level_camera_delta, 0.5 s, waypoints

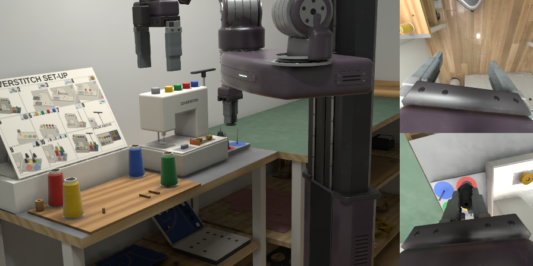R 101 400 1944, -1 100 0, -62 -1 -79, 26. L -87 104 1090, 0 100 0, 63 0 -78, 94. Base. Camera 537, -1 23 97, 100 3 0

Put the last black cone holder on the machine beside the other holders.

R528525582501500499475 L500500500 B500500500
